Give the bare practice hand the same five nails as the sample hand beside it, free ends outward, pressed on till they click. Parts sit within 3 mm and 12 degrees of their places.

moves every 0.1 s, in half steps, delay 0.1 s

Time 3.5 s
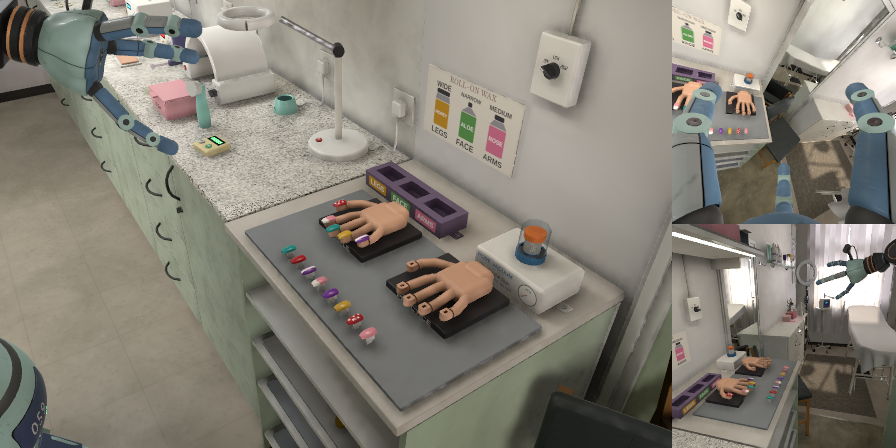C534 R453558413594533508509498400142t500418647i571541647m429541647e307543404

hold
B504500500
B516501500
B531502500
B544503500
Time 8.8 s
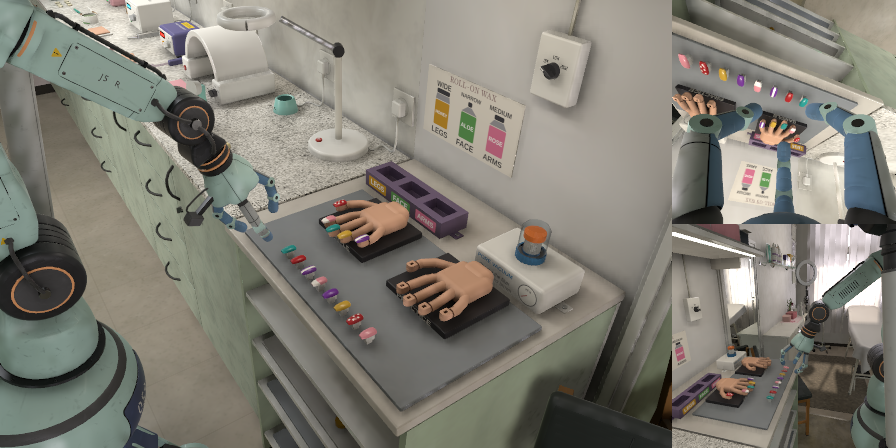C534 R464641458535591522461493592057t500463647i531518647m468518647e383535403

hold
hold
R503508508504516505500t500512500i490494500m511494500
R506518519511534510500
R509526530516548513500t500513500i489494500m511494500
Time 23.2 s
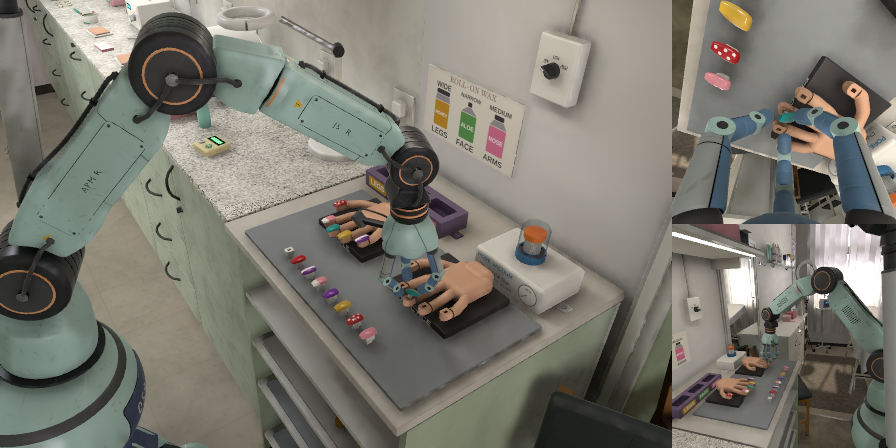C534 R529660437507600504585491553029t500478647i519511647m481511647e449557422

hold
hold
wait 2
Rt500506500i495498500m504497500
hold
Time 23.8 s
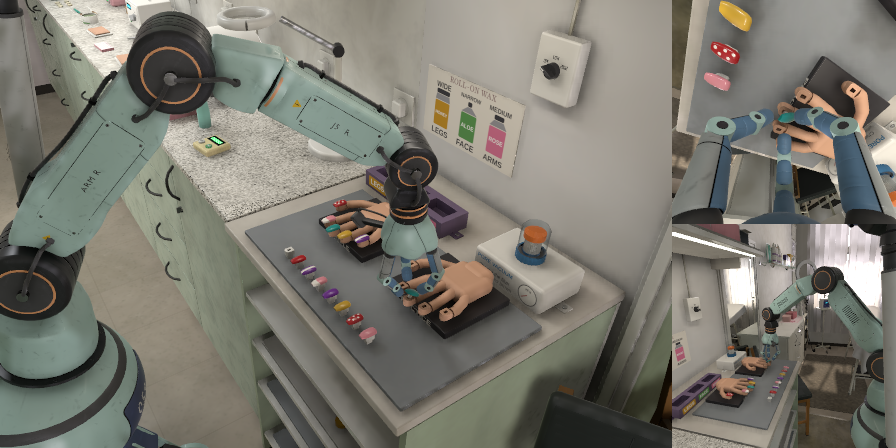C534 R529660437507600505585491553029t500478647i519511647m481511647e448557422

Rt500506500i495497500m504497500
Rt500506500i495497500m505497500
Rt500506500i496497500m505497500
Rt500506500i495497500m505497500
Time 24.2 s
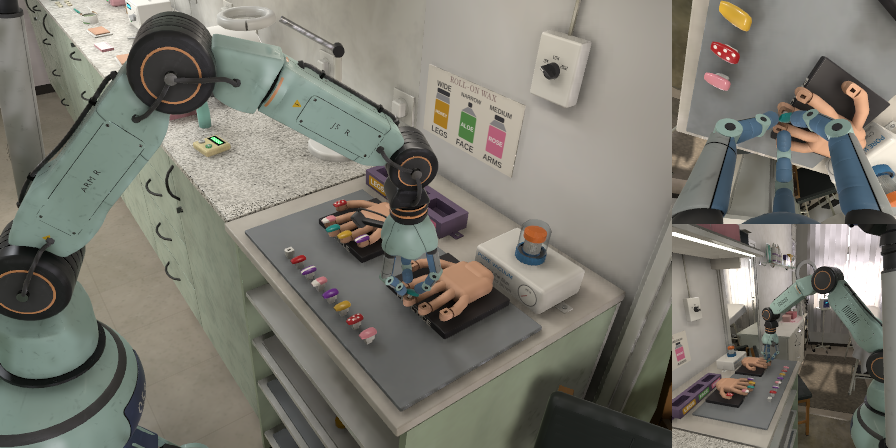C534 R529660437507600505585491553016t500485647i514508647m485508647e448557422

Rt500506500i495497500m505497500
Rt500506500i495497500m505497500
Rt500505500i495497500m505497500
Ri495497499m505497499
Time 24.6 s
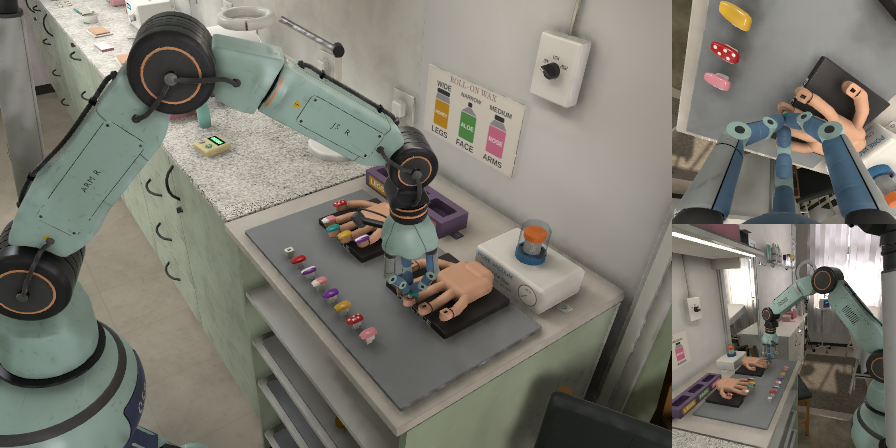C534 R529660437507600505585491553003t500492647i509505647m491505647e448557422

R500502500t500505498i494496497m506497497
R500506500t500506497i494496496m507496496
R500508500i494496496
R500508500
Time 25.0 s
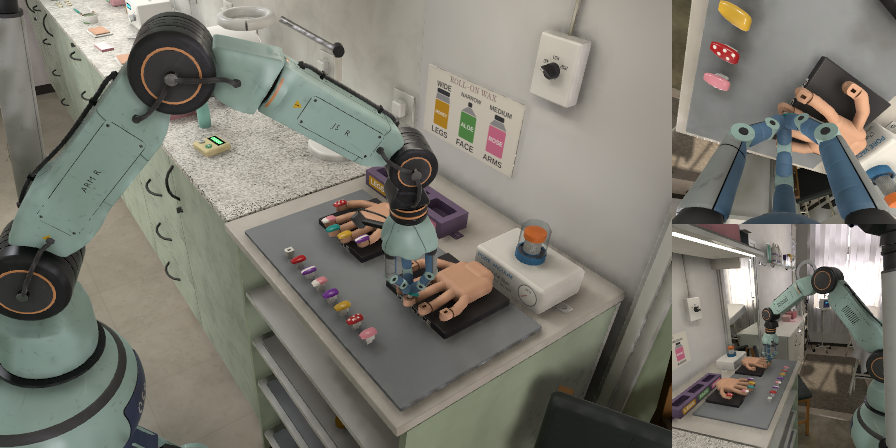C534 R529661437507600505585491553000t500494648i507504647m493504647e449557422

R500512500t500510495i489493493m511493493
R500514500t500515492i483490489m517490489
R502518501t500515492i482489488m518489488
R504522502i483490488m517490488
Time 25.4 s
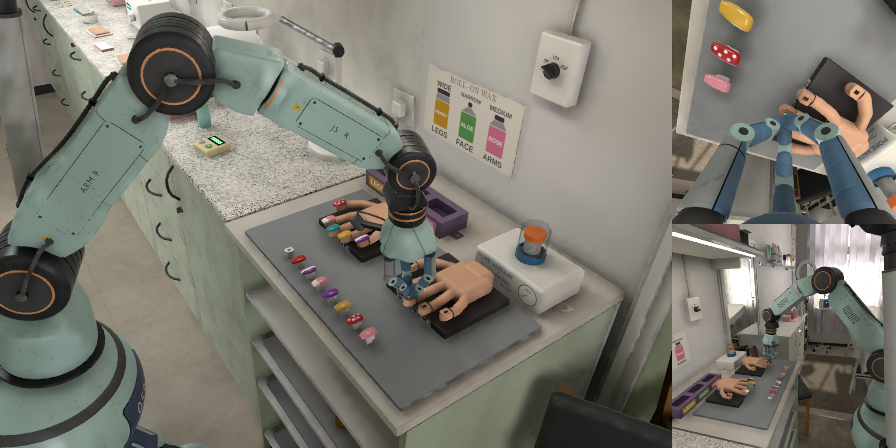C534 R528662436507600504585491553000t500494647i506504647m494504647e449557422

R504524502t500511494i487493492m513493492
R505522503i488493493m512493493
R504526502t500514493i487493492m513493492
R504530502t500515492i486493491m514493491
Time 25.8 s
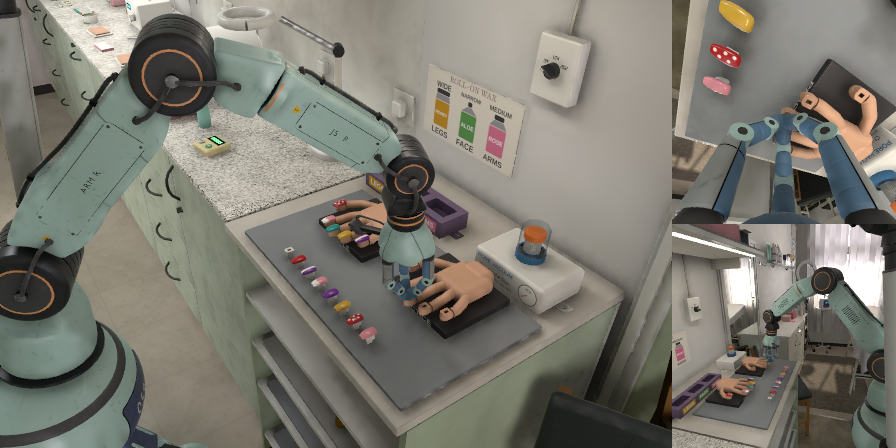C534 R528663436508600504585491553000t500492648i506502646m494502646e449557422

Rt500516491i484492490m515492490
Rt500517491m516492490
Ri482492489m516492489
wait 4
R498500504t500515492i485493491m514493491
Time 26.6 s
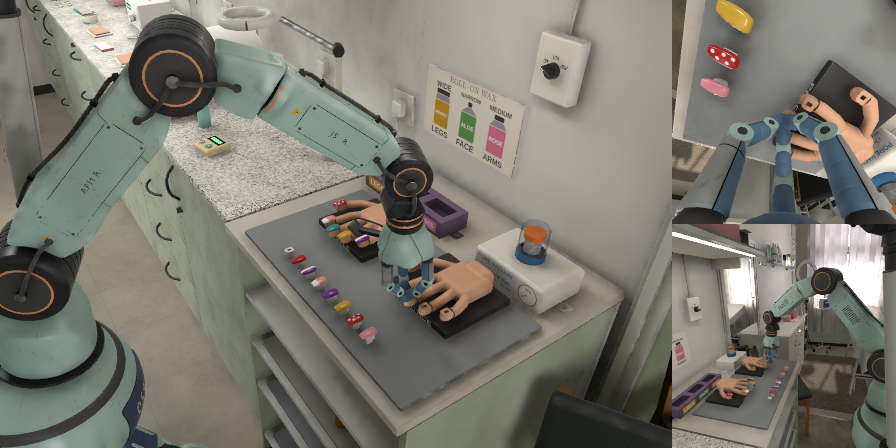C534 R528664436508600505585491553000t500492648i506502646m495502646e450558422

R485482508501500498500t500504496i495499496m503499497
R453478521504500493500t500490498i508505499m492505499
R418486532508500489500t500485499i512507500m488507500
R404496536509500487500
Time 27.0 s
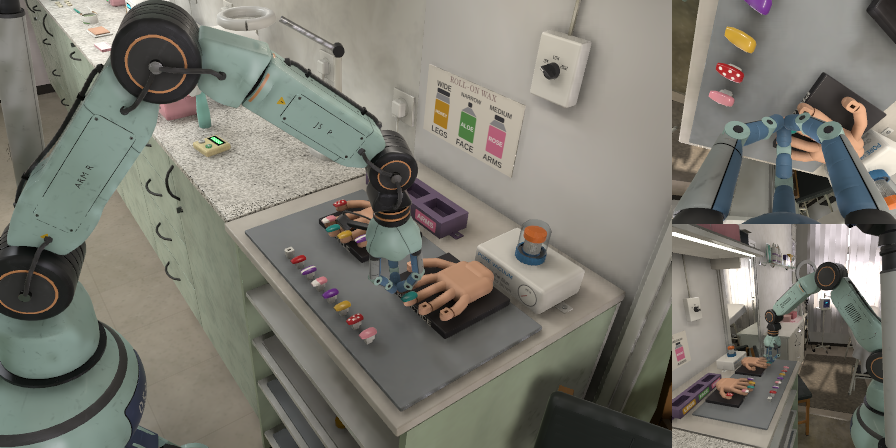C534 R521662440511599507584487552005t500489646i509505645m491505645e444553422

R405500534508500489500t500493501
R406500537508500489500
R406502537509500487500
R407508535508500489500
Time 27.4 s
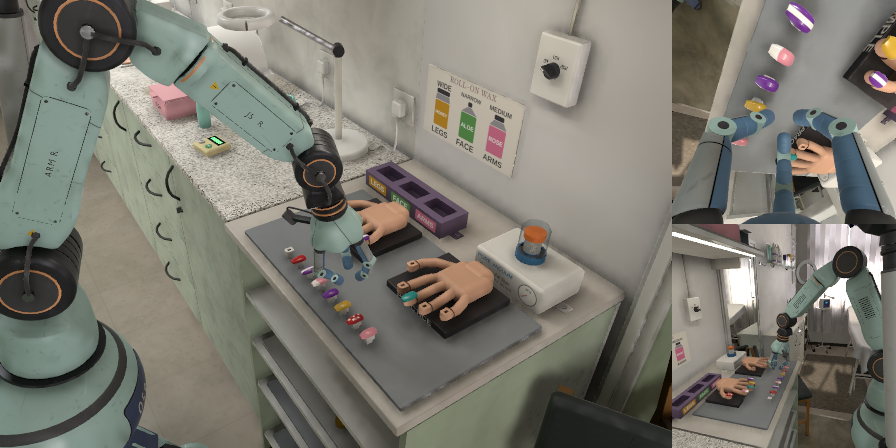C534 R500661448522597513582475551026t500479647i518510647m482511646e427543422

R416516531507500490500
R449530520
R477538509503498499500
R496526503
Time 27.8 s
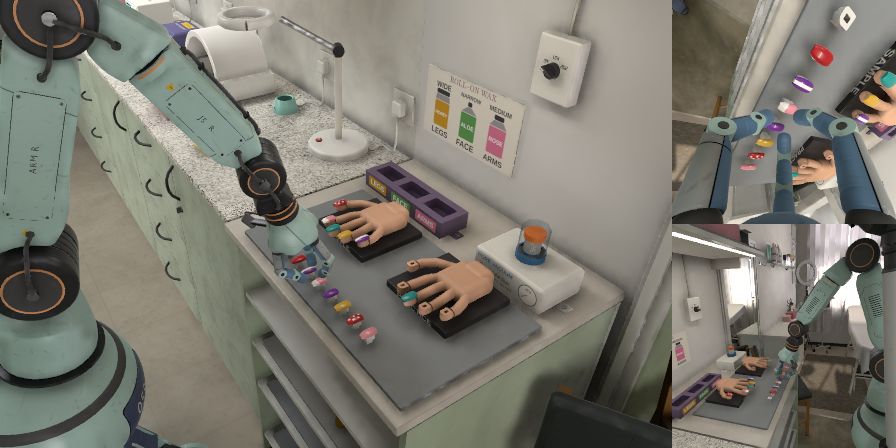C534 R486666453528595517581467550026t500479647i518511647m482511646e417539421

R500510500500500500500
hold
hold
hold
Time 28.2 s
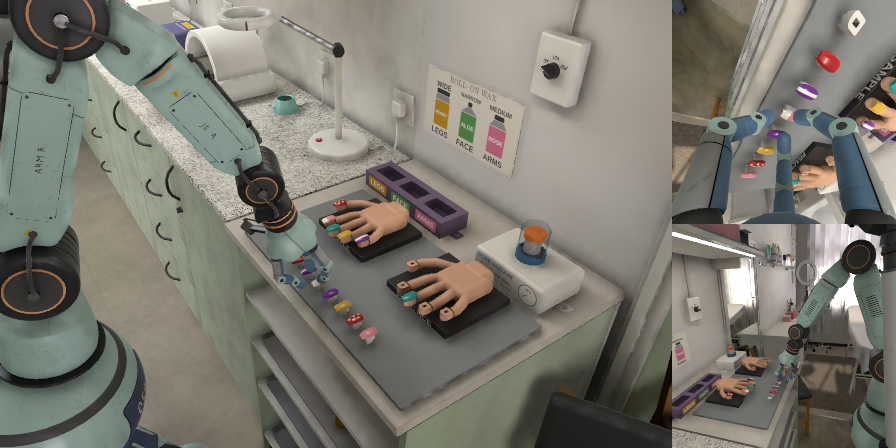C534 R485668453528594517580467550026t500479647i518511647m482511647e419540422

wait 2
R504516505
R509530509
R510528507
R509518505
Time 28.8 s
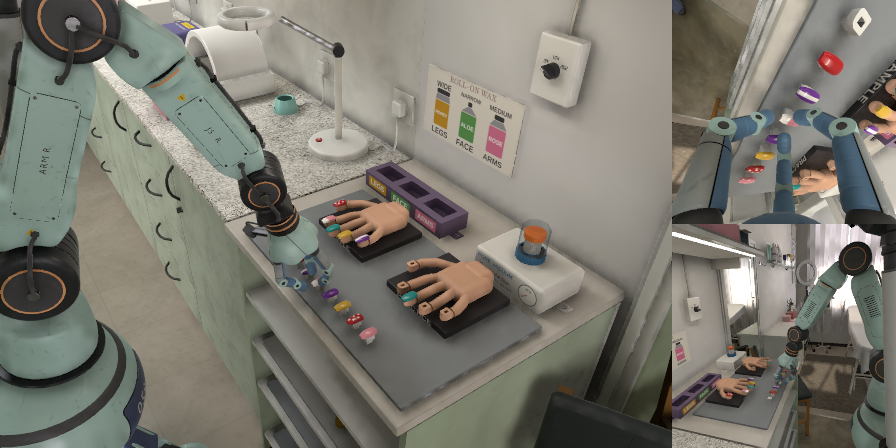C534 R486672454528595517580467550026t500479647i518511647m482511647e423541423

R504508502
hold
hold
hold
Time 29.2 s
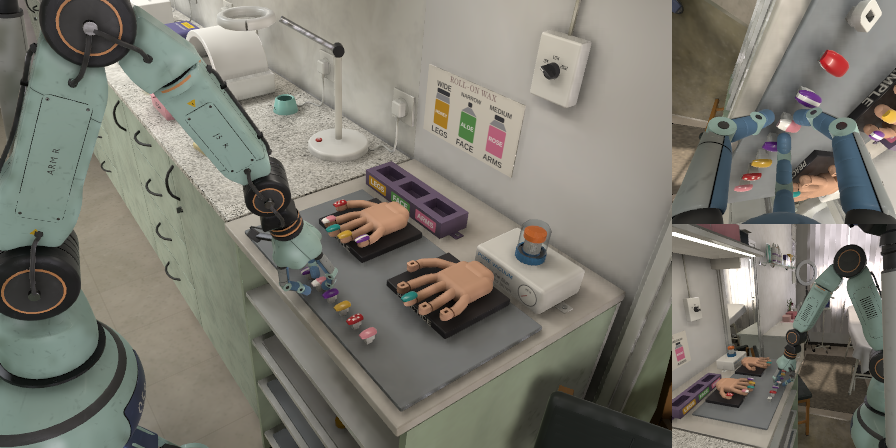C534 R487674455528594517580467550026t500479647i518511647m482511647e425542424

hold
hold
hold
R500502500
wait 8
Ri495497501m505497501
hold
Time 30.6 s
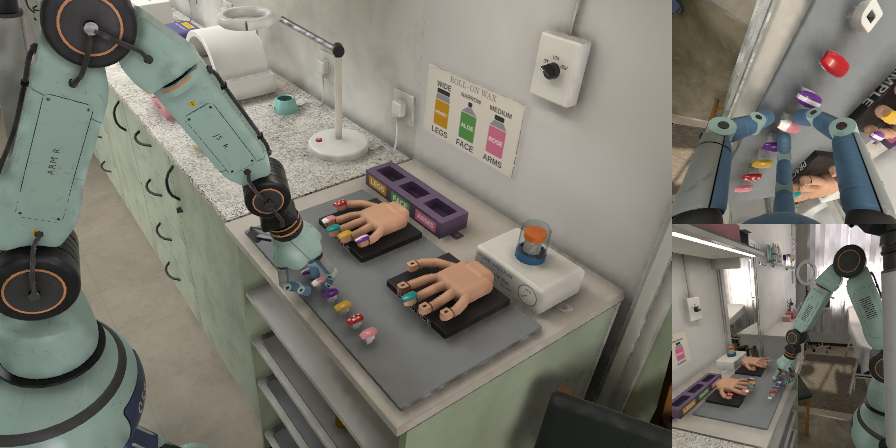C534 R487674455528595517580467550026t500479647i518511647m482511647e425543424

Ri495497500m505497500
Ri495497499m504497499
Ri492496497m506496498
Ri491495496m509495496
Ri489495495m510495496
Rm511496495
Ri488497495m512497495
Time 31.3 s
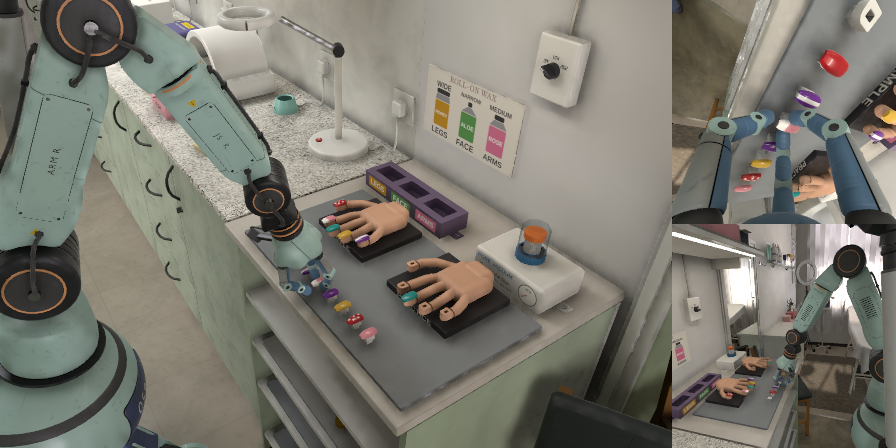C534 R488674455528594517580467550019t500479647i514507648m486507648e425543424

Rm512498495
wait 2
R500498500
R502494501
R502482501
R503468499
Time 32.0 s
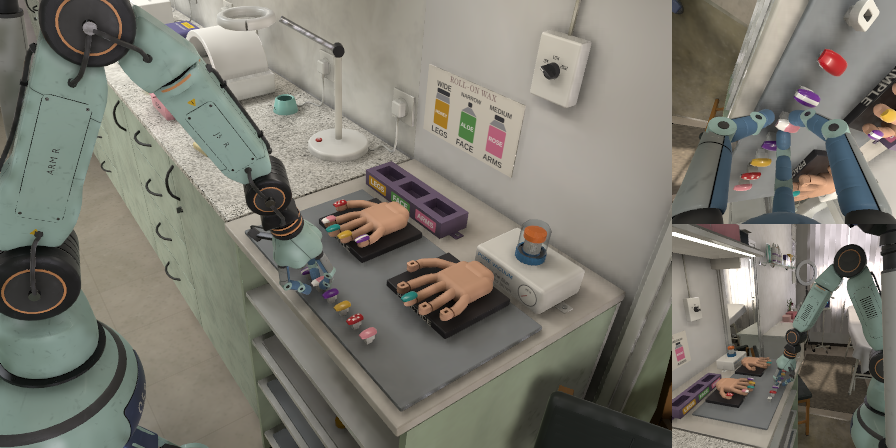C534 R488673455528595517580467550019t500479647i514507648m486507648e425542424

R513446498
R528430494499500502500
R548440491493500514500
R566460487485500524500
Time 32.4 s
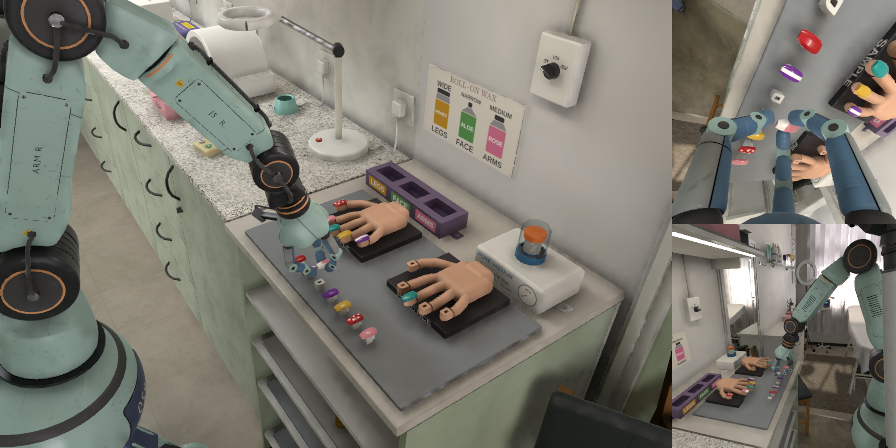C534 R492661454526595516581469550019t500479647i514506648m486507647e418539421

R578482484481502528500
R583494485480502530500
R581500484482500531500
R581500484482500529500
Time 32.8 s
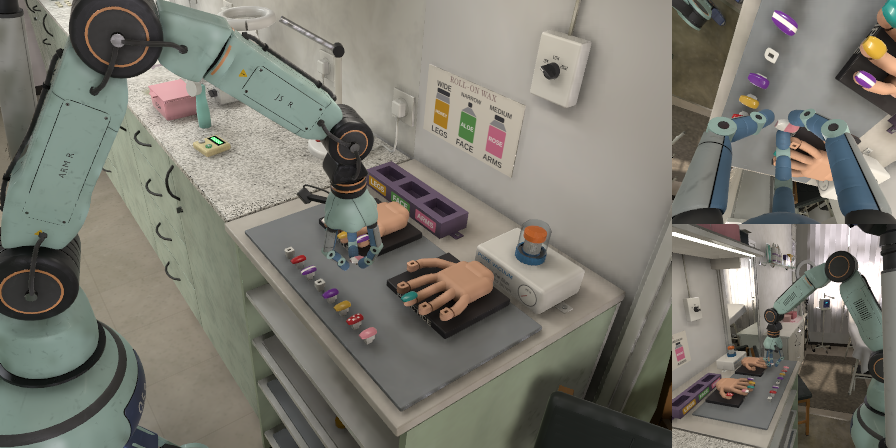C534 R508657451504600503585495552019t500479647i514506648m486507647e433546425

R580500485481500528500
R574502487482500526500
R560504489488500519500
R540506492493500510500
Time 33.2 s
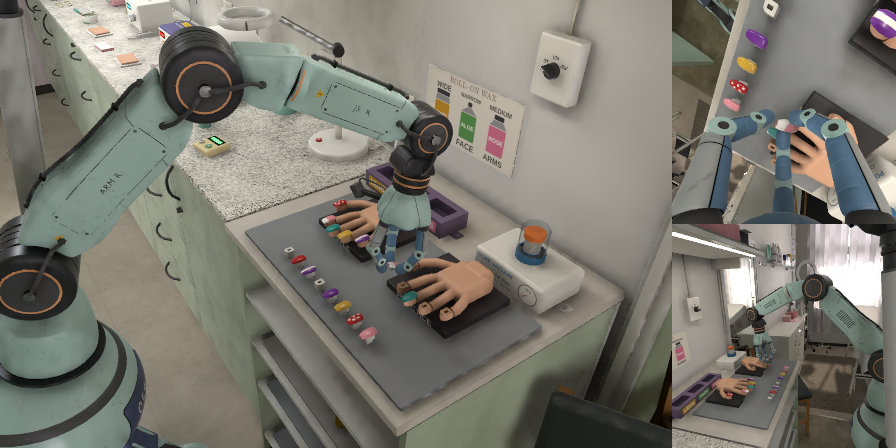C534 R524657447483598490583520552019t500479647i514506648m486507647e454564430

R519502494
hold
R500500500500500500500
hold
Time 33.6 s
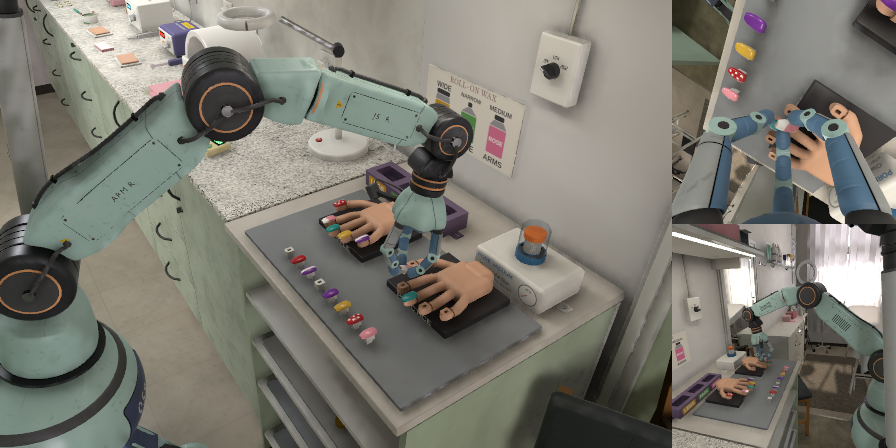C534 R528658446480597488583523551019t500479647i514506648m486507647e460571431

hold
hold
hold
R501514503i499500499m501500499
R503526504
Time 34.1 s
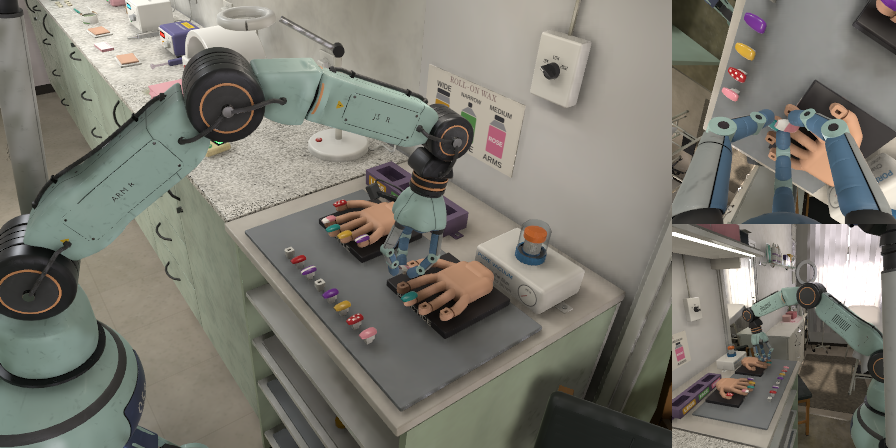C534 R528658446480597488583523551019t500479647i514506648m486507647e460571431

R502526501
R500518500
R500510500
R500506500
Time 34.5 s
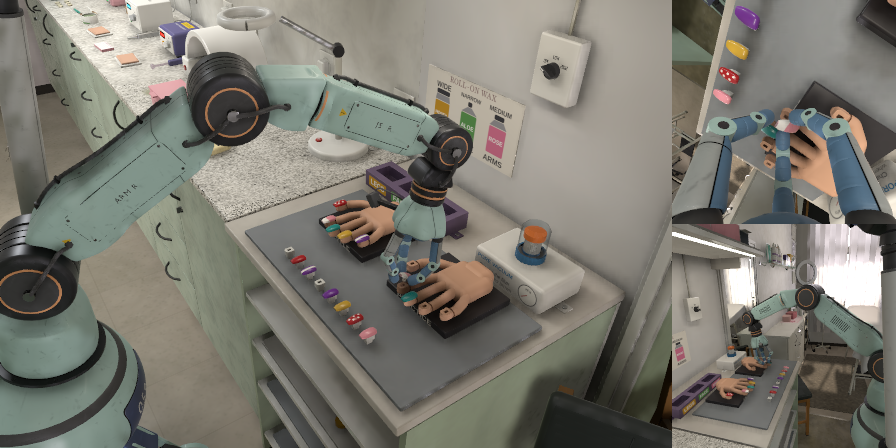C534 R528663446480597488583524551020t500479647i515507647m485507647e462573432

R500506500
R500504500
R500502500
hold
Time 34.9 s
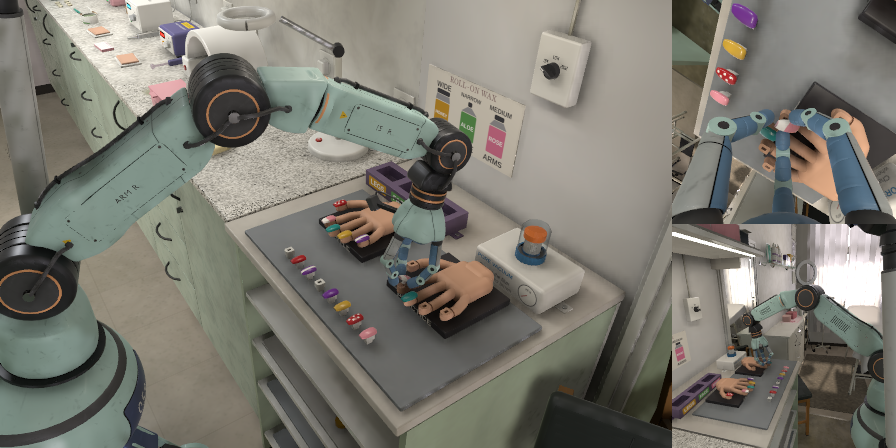C534 R528664446480597488583524551020t500479647i515507647m485507647e462573432

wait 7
R498502499
R498504499
R501504498
R501504498
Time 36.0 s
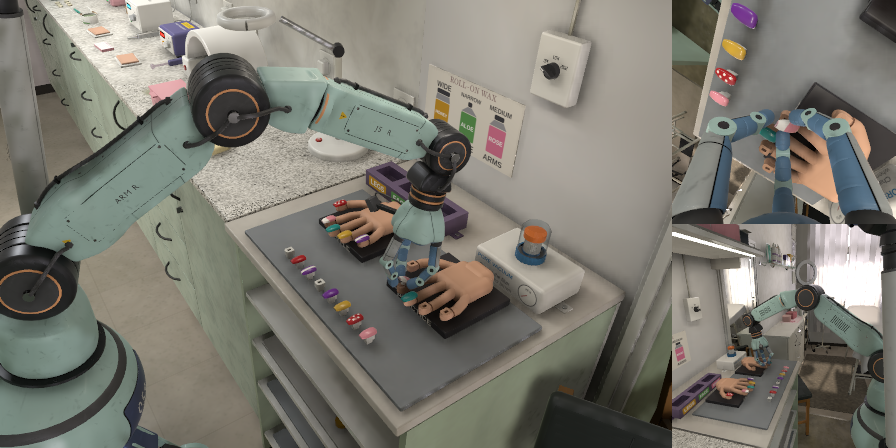C534 R528665446480597488583523551020t500479647i515507647m485507647e462573432

hold
R500502500
hold
R499502502
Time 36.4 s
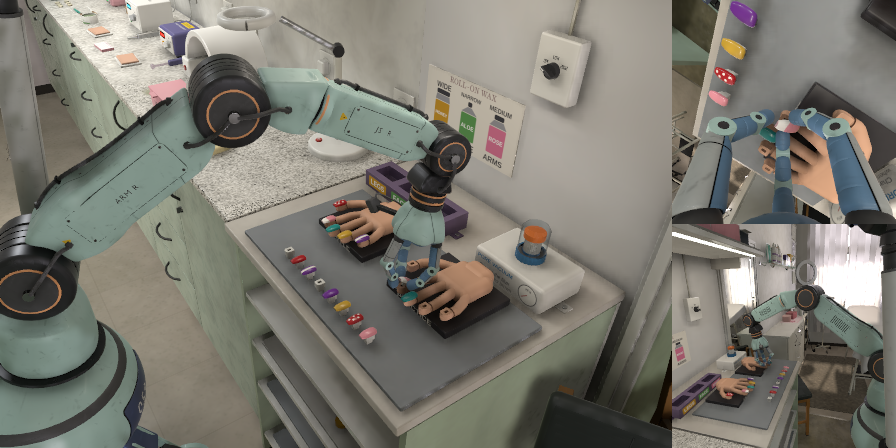C534 R528665446480597488583523551020t500479647i515506647m485507647e462573432

hold
hold
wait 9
Ri499500500m501500500
Ri499500500m501500500
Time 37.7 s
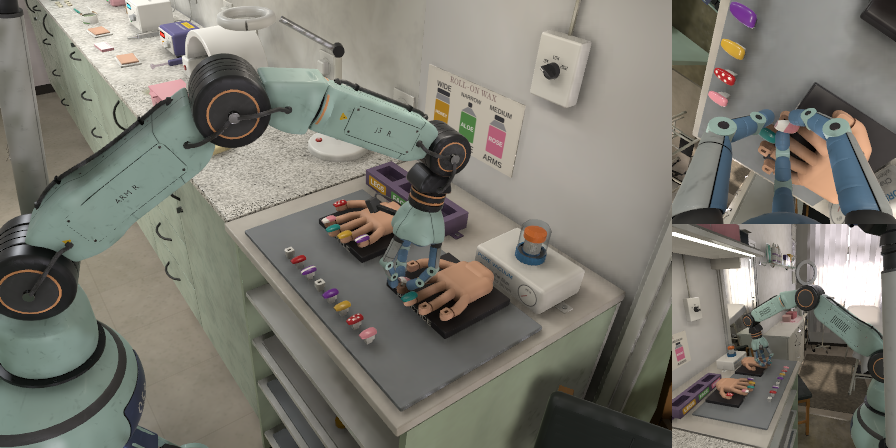C534 R528665446480597488583523551020t500479647i515506647m485506647e462573432

Rt500498500i502501500m498501500
Rt500497500i504502500m497502500
Rt500499500
hold
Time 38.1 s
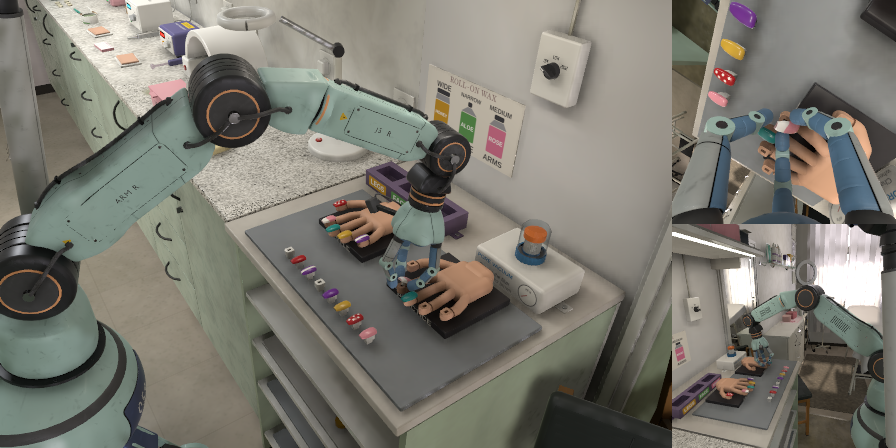C534 R528665446480597488583523551025t500477647i517507647m483507647e462573432

Ri502503500m497503500
Rt500501500m498503500
hold
hold
Rm500500499
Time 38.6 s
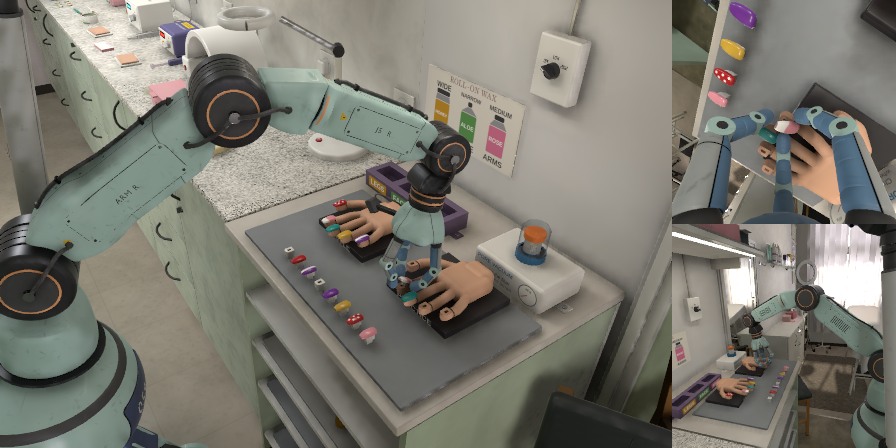C534 R528665446480597488583523551029t500478647i520510647m481511647e462573432

hold
R503498499
R503496499i499501499
R500492500502500496500
R497488501506500488500
R496484498512500481500
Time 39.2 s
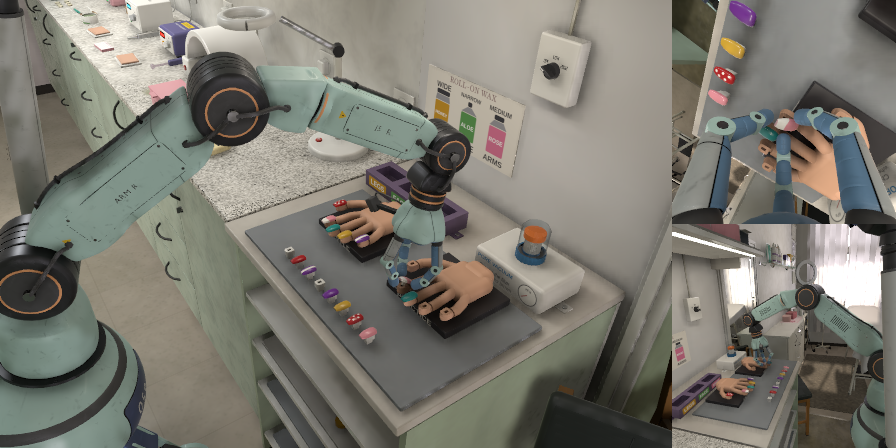C534 R528664446482598489583521551028t500478647i519511646m481511646e462572432

R494482495515500476500
R492486494516500474500
R491492495517498473500
R493494496513498480500
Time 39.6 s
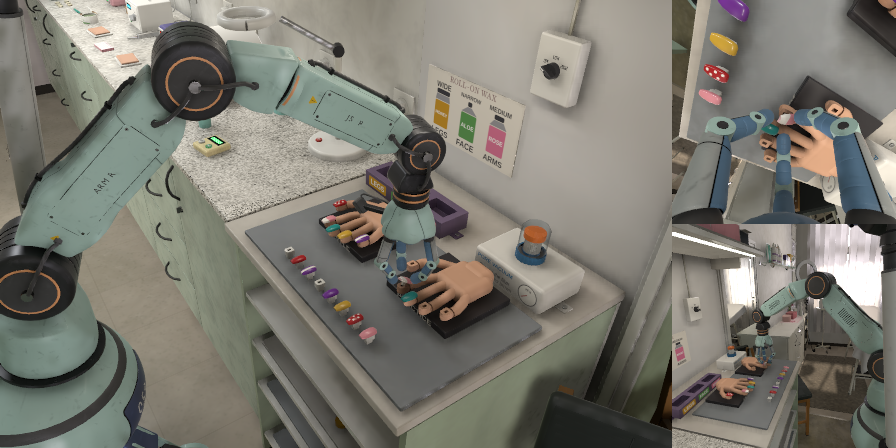C534 R527661446500600500585500553028t500478647i519511646m481511646e453561428

R496496498507500490500
hold
hold
hold
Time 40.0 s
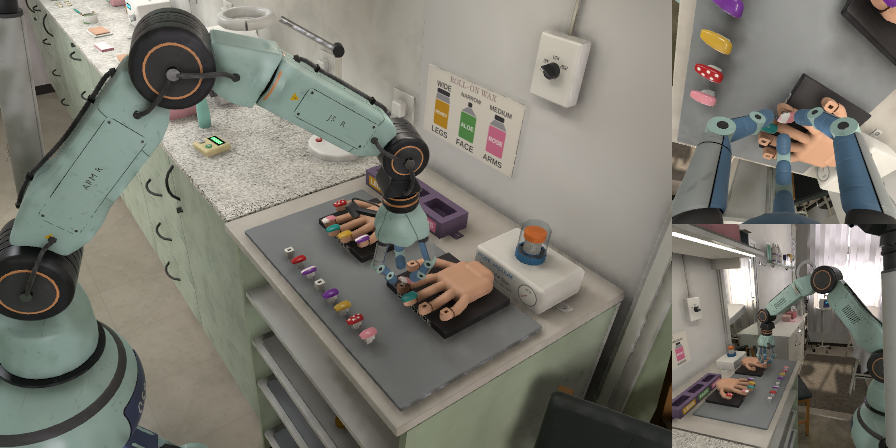C534 R527661445508600505585491553028t500478647i519511646m481511646e448556425

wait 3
Rt500505500i497498500m504498500
hold
R501500498t500505500i497498500m504498500
Rt500505500i496497500m504498500
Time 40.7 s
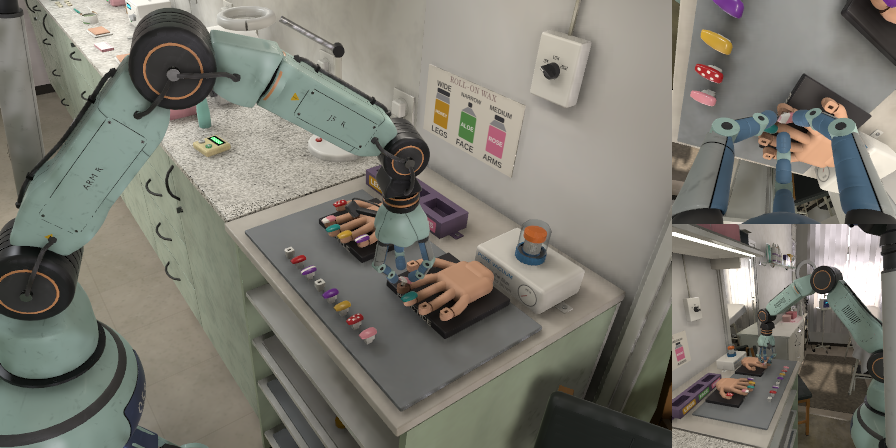C534 R527661445507600505585491553021t500482647i516510646m483509646e448556425

Rt500505500m504498500
Rt500505500i496498500m504498500
Rt500505500i496498500m504498500
Rt500505500i496498500m504498500
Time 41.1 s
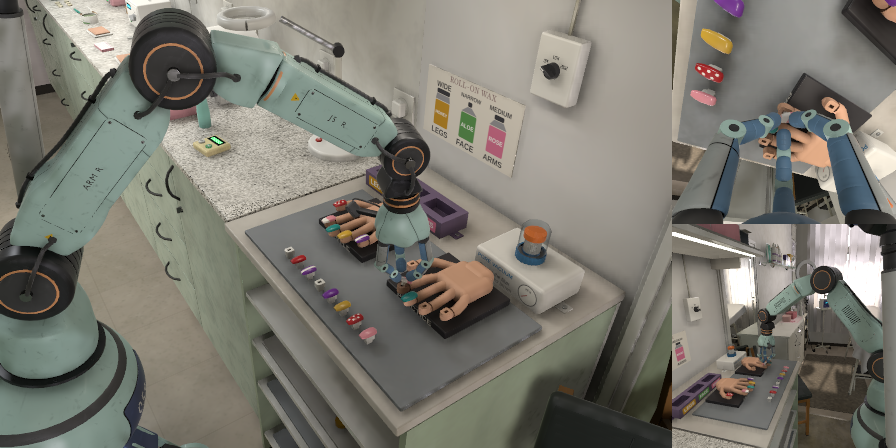C534 R527661445507600505585491553011t500488647i513507646m488507647e448557425

Rt500505500i496497500m504498500
Rt500505500i496497500m504498500
R500502500t500504500i496497500m504498500
R500504500i495497500m505497500
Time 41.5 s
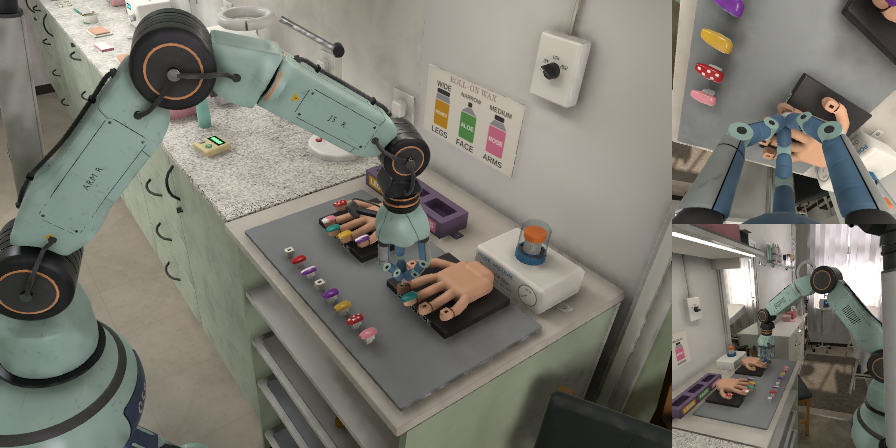C534 R527661445507600505585491553002t500493647i509505647m492505647e448557425

R500508500t500503499i498499499m502498499
R502510501t500507497i493496496m507495496
R502512501t500512494i487492492m513492492
R502516501t500515491i482489488m518489488
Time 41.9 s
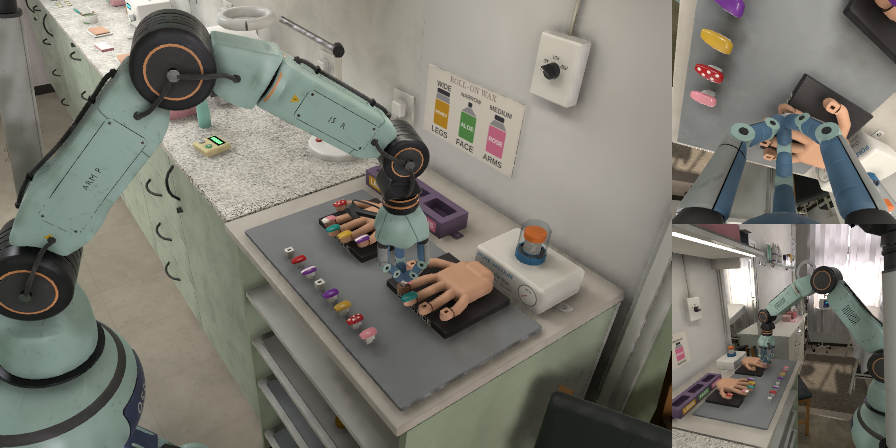C534 R527661445507600505585491552000t500494647i507504647m493504647e448557425

R502520501t500515491
R504522502m517490488
R505524503t500514493i486492491m514492490
R505524503t500513494i488494493m512494493
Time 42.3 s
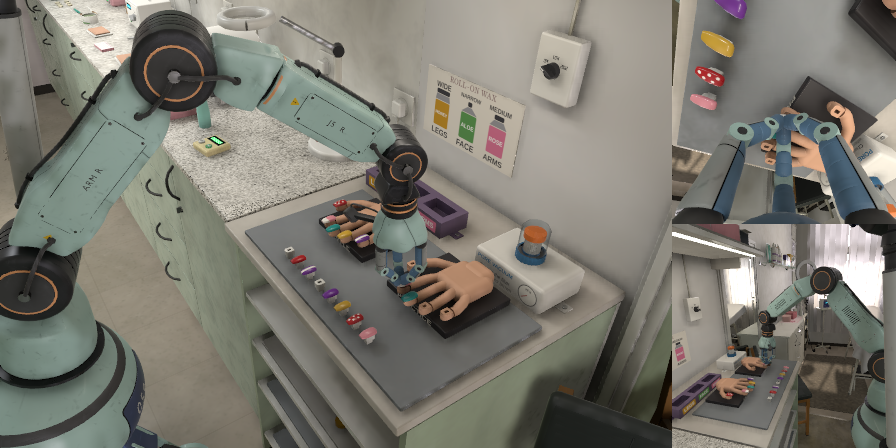C534 R526663445507600505585491553000t500493648i506502646m494502646e448557425

R505528503t500515493i487494492m513494492
R505530503t500516492i486494492m514493492
R505526503t500517491i485493490m515493490
Ri484492490m516492490
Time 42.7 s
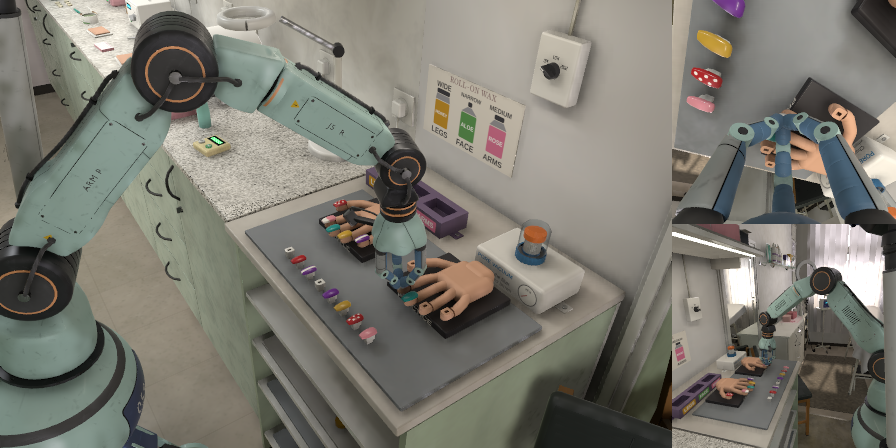C534 R526664445508600505585491553000t500492648i506502646m494502646e449557425

Rt500518490i483492489
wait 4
R500502500t500515491i486493491m514493491
R489484499500500500500t500504495i496499496m503499496
R458480489505500491500t500490499i508505500m492505500
R422484477508500484500t500485500i512507501m488507501
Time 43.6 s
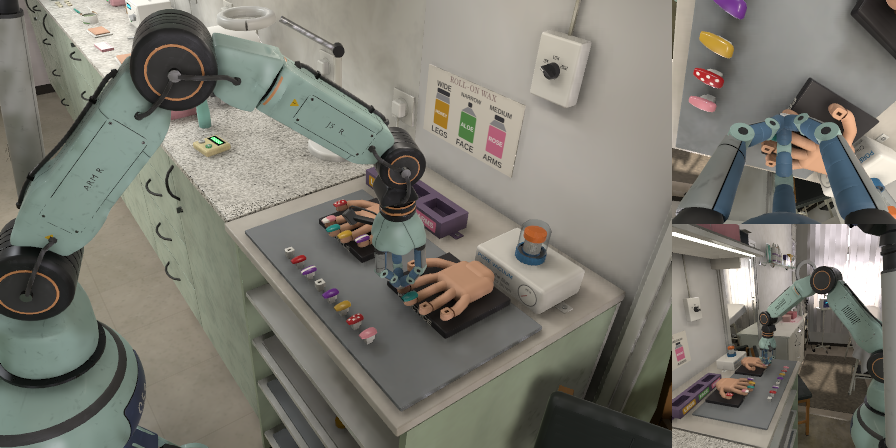C534 R525663445508600505585491553000t500494647i506504646m494504646e447556425

R406492473512500481500
R409500475512500481500m493504501
R413512477511500483500i503502500
R423520480509500487500
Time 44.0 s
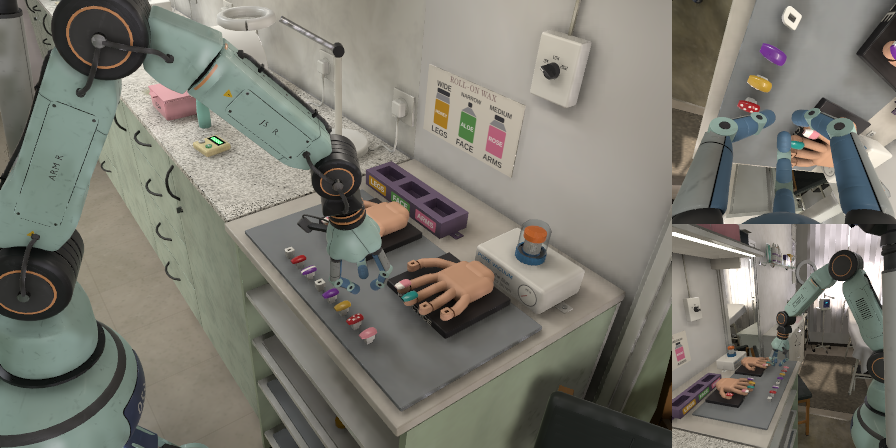C534 R507661439522597513582475551024t500479647i517510647m483510647e429544420

R451530486
R480536492501500498500
R496526498
hold
